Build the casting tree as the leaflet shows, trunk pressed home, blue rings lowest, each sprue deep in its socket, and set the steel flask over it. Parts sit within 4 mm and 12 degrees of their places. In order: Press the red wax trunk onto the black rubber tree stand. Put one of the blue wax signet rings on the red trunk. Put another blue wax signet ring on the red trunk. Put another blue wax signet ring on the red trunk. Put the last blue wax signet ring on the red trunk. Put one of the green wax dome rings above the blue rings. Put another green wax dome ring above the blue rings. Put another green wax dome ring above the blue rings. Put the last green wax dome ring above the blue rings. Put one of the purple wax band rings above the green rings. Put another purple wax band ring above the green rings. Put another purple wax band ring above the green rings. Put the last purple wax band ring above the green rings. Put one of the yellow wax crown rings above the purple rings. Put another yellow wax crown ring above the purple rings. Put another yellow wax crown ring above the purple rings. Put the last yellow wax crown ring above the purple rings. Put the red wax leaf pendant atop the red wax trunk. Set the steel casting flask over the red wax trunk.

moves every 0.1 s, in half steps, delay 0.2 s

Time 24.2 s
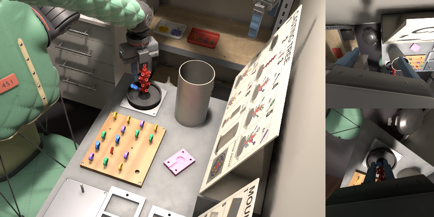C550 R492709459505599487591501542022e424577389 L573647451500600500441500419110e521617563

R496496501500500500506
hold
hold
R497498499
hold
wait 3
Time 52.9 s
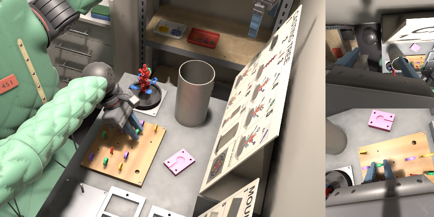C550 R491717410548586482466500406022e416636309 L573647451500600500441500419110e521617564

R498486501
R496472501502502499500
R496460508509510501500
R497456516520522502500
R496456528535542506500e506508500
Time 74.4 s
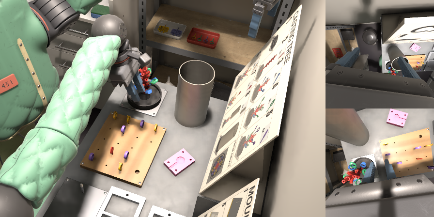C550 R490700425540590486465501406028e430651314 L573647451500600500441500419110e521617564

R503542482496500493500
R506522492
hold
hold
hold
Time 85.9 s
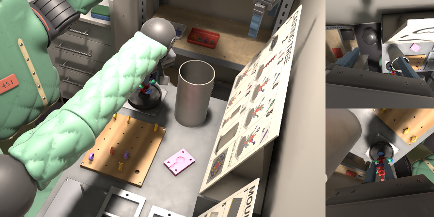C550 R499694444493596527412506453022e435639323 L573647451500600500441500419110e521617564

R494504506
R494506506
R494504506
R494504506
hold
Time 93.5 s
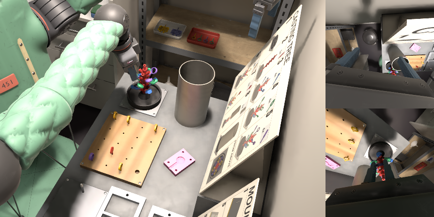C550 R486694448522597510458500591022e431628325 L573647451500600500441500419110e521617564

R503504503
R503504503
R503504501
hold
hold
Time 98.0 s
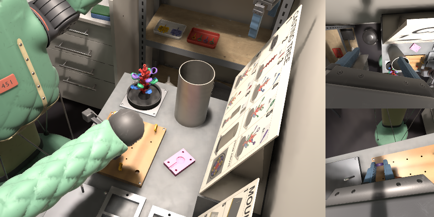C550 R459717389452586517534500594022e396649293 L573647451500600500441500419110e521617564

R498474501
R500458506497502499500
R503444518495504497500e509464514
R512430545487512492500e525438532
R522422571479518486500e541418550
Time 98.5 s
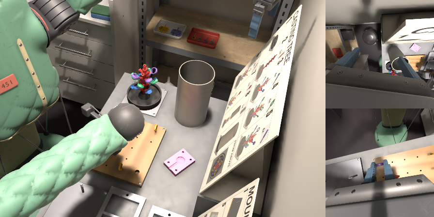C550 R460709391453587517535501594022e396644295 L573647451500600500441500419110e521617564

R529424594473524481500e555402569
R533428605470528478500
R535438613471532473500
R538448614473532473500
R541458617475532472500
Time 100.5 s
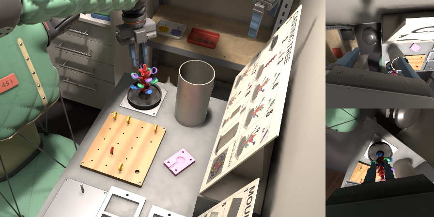C550 R491694461511597476591500542022e429584376 L573647451500600500441500419110e521616564

R496498495503500501500
R498502492
R500504492
R500506494
R500504494
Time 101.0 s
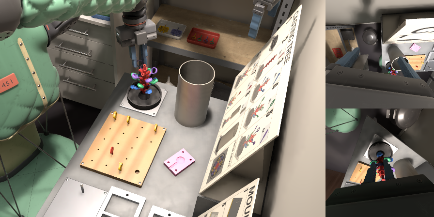C550 R491695460510597477591500542022e429585374 L573647451500600500441500419110e521616564

R500504494
R498502494
hold
R497498499
hold
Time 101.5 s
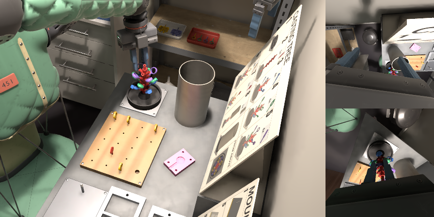C550 R492697459510597477591500542022e429586374 L573647451500600500441500419110e521616564

hold
R498496501500500500506
hold
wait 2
R496496499
R494486502
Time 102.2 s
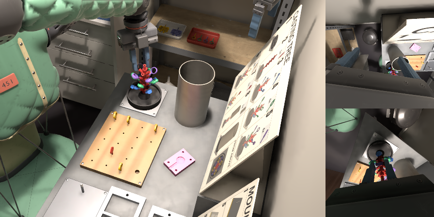C550 R492697459510597477591501542028e429586374 L573647451500600500441500419110e521616564

R495472504
R494450502501496504500
R494436494505490509500
R496434468513478521500
R499448437519466534500
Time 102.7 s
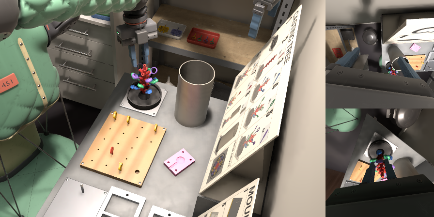C550 R491690459509597478590502544028e427585370 L573647451500600500441500419110e521616564

R504476411526458542500
R504504398530454543500
R501534401533454540500
R496556407537456537500
R490574421537458532500
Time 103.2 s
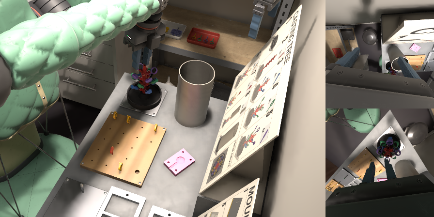C550 R492683440482598497567515573028e429610338 L574647451500600500441500419110e521616564

R485582431539460530500
R480584448532470523500
R475578468521480514500
R476558489
R481534500503496501500e507526496
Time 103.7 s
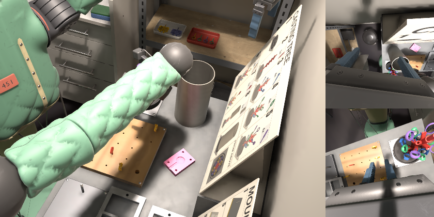C550 R490703422455588516537502593028e432642318 L573647451500600500441500419110e521617564

R490512503
hold
R497498499
hold
hold
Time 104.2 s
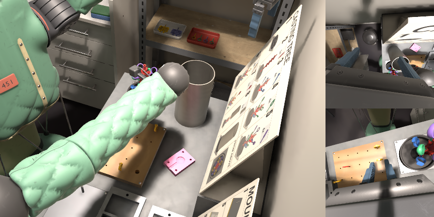C550 R487710422453587517534500594028e431644317 L573647451500600500441500419110e521617564

hold
R494504502
R489512504500502500500
R485520505
R480526504
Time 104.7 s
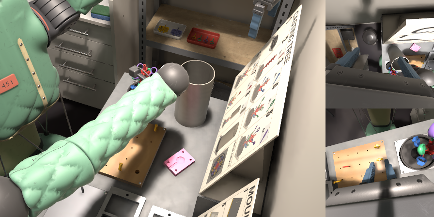C550 R486711422453587517534500594028e431645317 L573647451500600500441500419110e521617564

R483524505
R487516504
R492506502
R496502499500500500493
hold
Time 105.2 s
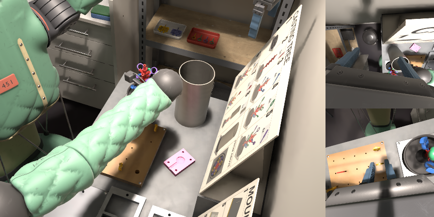C550 R483717423453586517535500594028e432648316 L573647451500600500441500419110e521617564

hold
hold
R498496501
R498486501
R496472501
R496456508498500494500
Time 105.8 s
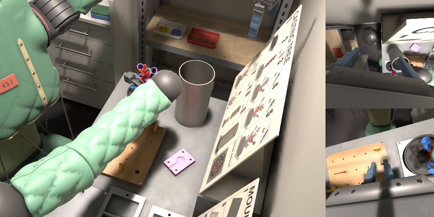C550 R483717423453586517535500594022e431647316 L573647451500600500441500419110e521617564

R497444516496500489500
R496426535490500474500
R495414552485500459500
R493406573481500445500
R494412581478500444500e487374571
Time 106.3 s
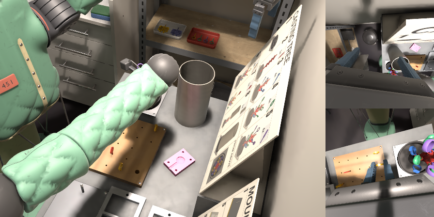C550 R483703428464593513535500594022e429633321 L573647451500600500441500419110e521617564

R496424594478500442500
R499448592481500445500
R504474580483498453500
R510496560487500466500
R513512527495500483500
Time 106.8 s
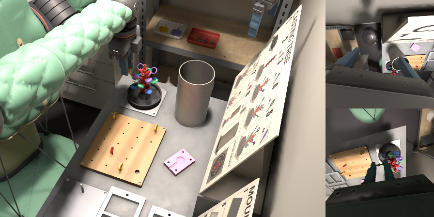C550 R482685450513599495534500594022e426602343 L573647451500600500441500419110e521617564

R514516506
R509510495
hold
hold
hold
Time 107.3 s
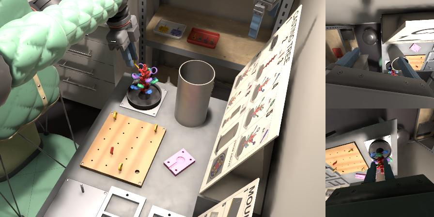C550 R486688455524597491534500594022e428600348 L573647451500600500441500419110e521616564

hold
hold
R499500496
R499500496500502500500
R499500496499502503500
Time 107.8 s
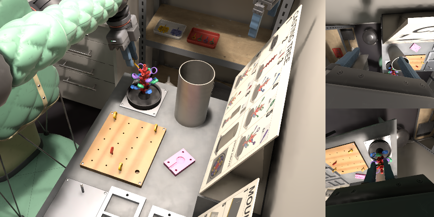C550 R486688456524597491534500594022e428600348 L573647451500600500441500419110e521617564

R501502497
R506506498500500500500
R505506496
R503504497
R501502497
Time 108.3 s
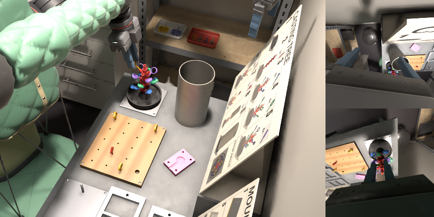C550 R487690455523597491535501594022e429601348 L573647451500600500441500419110e521617564

R502502499
hold
hold
R496498499
hold
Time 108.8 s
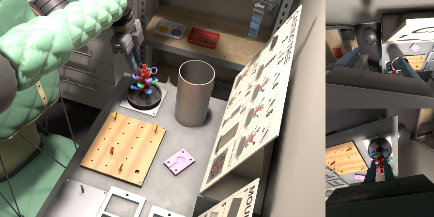C550 R488691455523597491535501594022e430601348 L573647451500600500441500419110e521617564

hold
R497496499500500500506
hold
hold
R496498501
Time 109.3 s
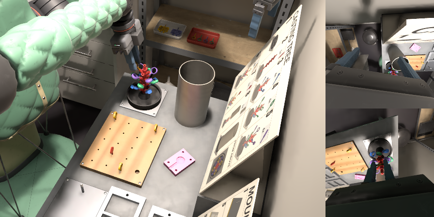C550 R488690454523597491535501594022e429601348 L573647451500600500441500419110e521617564

hold
hold
R496494499
R494484500
R492472500
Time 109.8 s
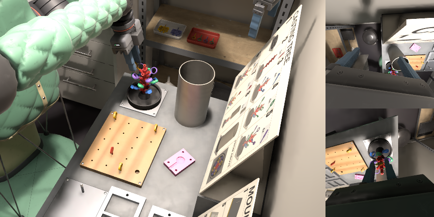C550 R488691455523597491535501594028e429601348 L573647451500600500441500419110e521617564

R487464493501500504500
R486462481506500513500
R484476457511500530500
R485498431519500547500
R483530413522500558500
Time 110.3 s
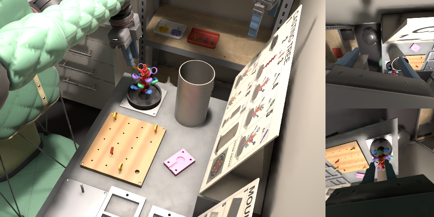C550 R486683452517598493535500594028e426603342 L573647451500600500441500419110e521616564

R481554412524500564500
R478574421525498566500
R477580434523498562500
R476580449518500551500e521614460
R476572463513500536500e515588474
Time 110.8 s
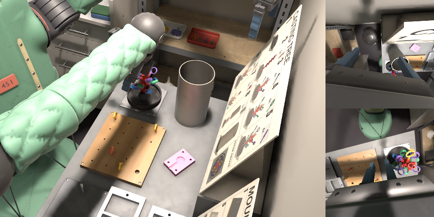C550 R482696432465593513534500594028e430635320 L574647451500600500441500419110e521617564

R478550482508500519500
R482532495
R488514502
hold
hold
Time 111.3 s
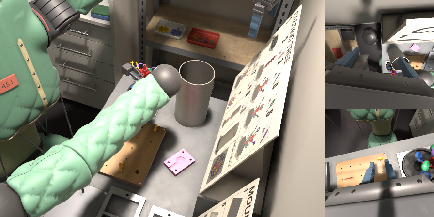C550 R477710425445581521534499594028e431647315 L573647451500600500441500419110e521617564

hold
R494502500
R489510504
R481520506
R479524507
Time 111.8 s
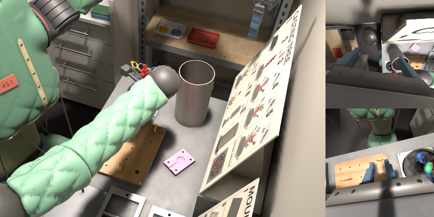C550 R476712426445581520534500594028e431648315 L573647451500600500441500419110e521617564

R481522506
R487514504
R490506503
R496500499500500500493
R497498499
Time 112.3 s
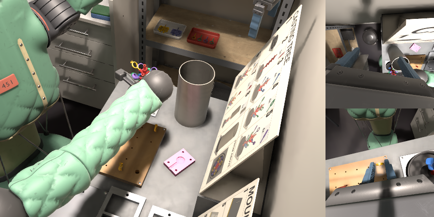C550 R473717427445581520534500594028e431650315 L573647451500600500441500419110e521617564

hold
hold
R498496501
R498486501
R498472501500502500500
R499452504496506499500
